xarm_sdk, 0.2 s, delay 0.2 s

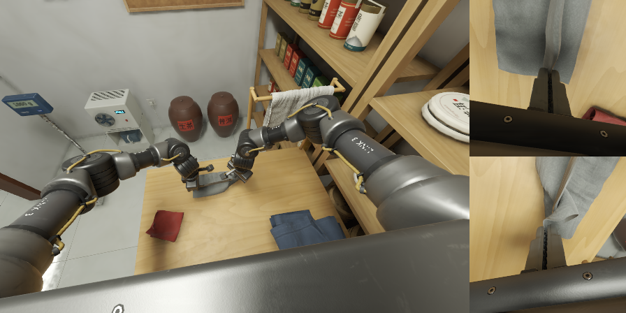R 523 -81 885, 19 9 -98, 76 61 20, 2. L 515 115 867, 9 -1 -100, -100 3 -9, 3. Base. Head -9 54. Camera 122 -11 1623, 58 -9 -81, -15 -99 0
right.set_servo_cartesian([523.4, -81.3, 884.8, 168.3, 2.5, 128.1])
right.set_gripper_position(17)
left.set_servo_cartesian([514.8, 114.9, 866.6, -174.8, -0.5, -92.0])
left.set_gripper_position(19)
base.move(0.0, 0.0, 0.0)
head.move(-8.5, 54.4)

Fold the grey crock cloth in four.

right.set_servo_cartesian([543.4, -83.2, 868.9, 170.1, 5.7, 145.9])
right.set_gripper_position(21)
left.set_servo_cartesian([528.2, 114.0, 855.4, -176.9, 0.1, -92.4])
left.set_gripper_position(29)
head.move(-8.6, 54.3)
